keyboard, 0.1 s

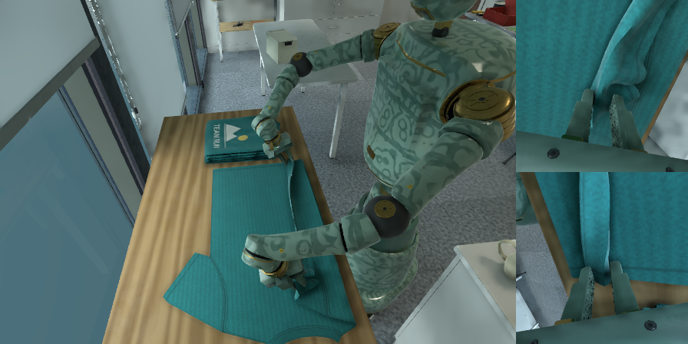R 93 787 924, 47 88 5, -88 47 -10, 20. L 78 785 388, 47 88 4, 87 -48 10, 20. Base. Camera 1617, -3 68 74, 100 4 0

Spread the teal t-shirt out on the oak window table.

R> a1 r1 z11 L> a1 r1 w1 z10
